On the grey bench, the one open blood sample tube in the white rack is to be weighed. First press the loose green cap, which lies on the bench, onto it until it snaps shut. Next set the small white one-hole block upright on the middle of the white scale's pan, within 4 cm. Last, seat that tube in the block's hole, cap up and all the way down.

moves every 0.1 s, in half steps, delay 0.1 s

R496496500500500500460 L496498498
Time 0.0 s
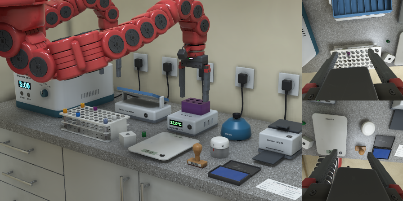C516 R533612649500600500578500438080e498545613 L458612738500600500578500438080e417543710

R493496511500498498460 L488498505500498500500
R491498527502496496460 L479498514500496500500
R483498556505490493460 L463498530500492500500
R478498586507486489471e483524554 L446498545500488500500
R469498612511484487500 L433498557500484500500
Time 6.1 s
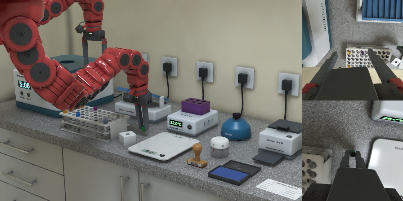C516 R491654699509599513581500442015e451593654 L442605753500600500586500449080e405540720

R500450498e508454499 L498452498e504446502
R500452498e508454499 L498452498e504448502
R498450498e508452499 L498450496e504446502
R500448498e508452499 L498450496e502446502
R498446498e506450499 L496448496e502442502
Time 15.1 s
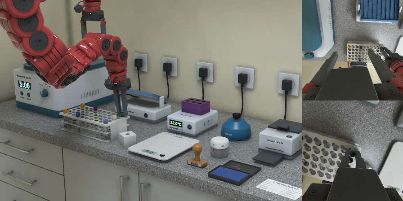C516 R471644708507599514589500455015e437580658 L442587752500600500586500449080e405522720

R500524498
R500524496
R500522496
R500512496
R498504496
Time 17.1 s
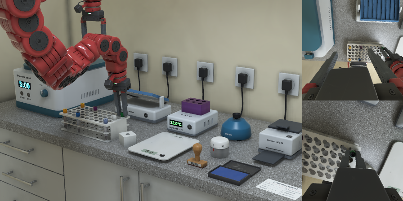C516 R471644707508598516589500455015e435581657 L442587753500600500586500449080e405522720

hold
hold
hold
hold
R498480498
R499464494500504498500
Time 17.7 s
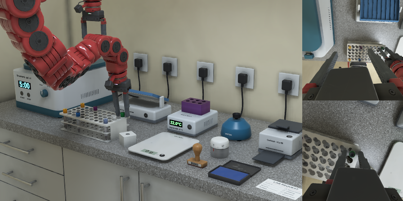C516 R471644707507598516589501455030e436581657 L442587753500600500586500449080e405522720

R502452480502514498500
R506452461502526498500
R509466445504536496500
R512480437504542496540e456498486 Le502494500
R511492431502546496540e458502484
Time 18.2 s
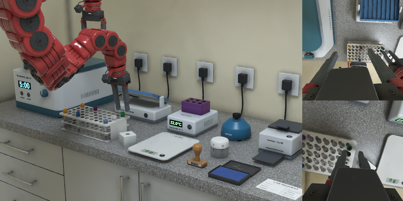C516 R472637702511598516582500443030e428580656 L442587753500600499586500449080e405522720

R513498428502548496540
R513500428502548496535
R515498430503548494500
R513500430502548496500e470506483
R513506430502546496500e474506482
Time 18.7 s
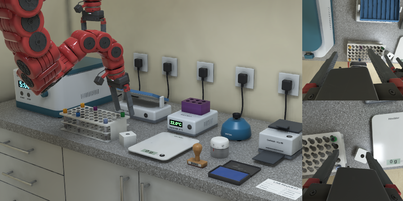C516 R475636689518597514562500422072e422581653 L442587753500600499586500449080e405521720

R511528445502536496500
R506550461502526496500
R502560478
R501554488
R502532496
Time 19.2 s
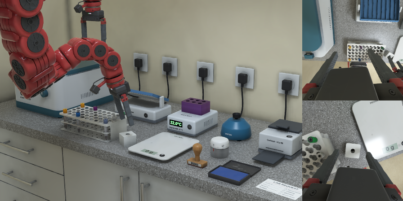C516 R476643679523597511542500409072e417585649 L442587753500600500586500449080e405521720

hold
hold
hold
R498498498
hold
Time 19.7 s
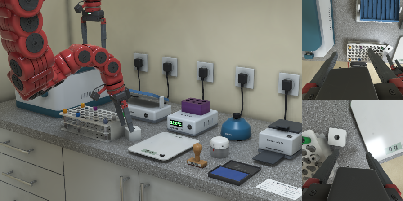C516 R477647679524597511541500409072e417588648 L442587753500600500586500449080e405521720

hold
R500498500500496500500
R500498502500490500500
R502496504500480500500
R505496508500468500500
R507496509500460500500
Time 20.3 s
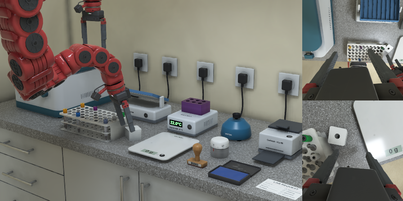C516 R477647680523597512547500412072e418588648 L442587753500600500586500449080e405521720

R507496511500456500500
R507496511500454500500
R507496513500454500500
R507496511500454500500
R507496511500454500500
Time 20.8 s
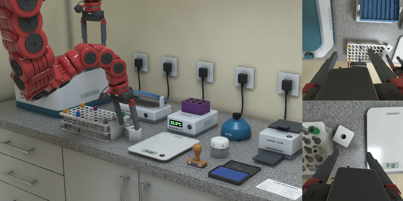C516 R479647683518597519574500433072e423588647 L442587753500600500586500449080e405521720

R507496511500454500500
R507496513502454500500
R506496516502452500500e536494503
R503496514502452502500
R504496516500454502500
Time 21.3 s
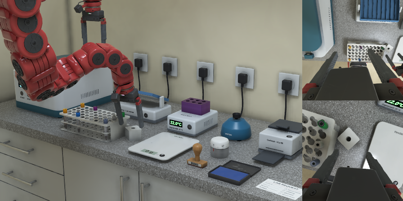C516 R480647686510597524592500461072e430588647 L442587753500600500586500449080e405521720

R503496514500454500500
R501498514500454500500e534488503
R499500514500454500500e534486503
R500500516500454500500e538488502
R500498516502454500500e544490500
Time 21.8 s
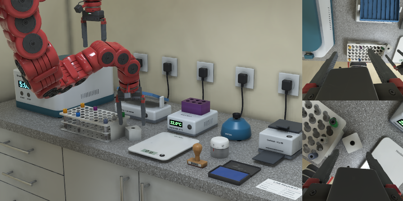C516 R481647689503597525599500489072e435586647 L442587753500600500586500449080e405521720

R500498518502452502500e548494499
R498498520502452502500e550492501
R500498518500454500500
R497500514500458500500
R499500510500466500500
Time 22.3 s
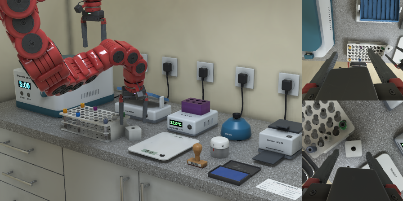C516 R481647693494597524597500522072e444585648 L442587753500600500586500449080e405521720

R499498508502476500500
R498498504502486500500
hold
hold
R500496498
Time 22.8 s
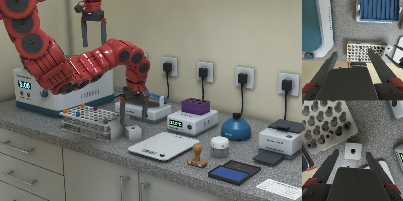C516 R481647694491597524593500536072e448584647 L442587753500600500586500449080e405521720

hold
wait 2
R498508500
R498520502
R500536502
R500544502
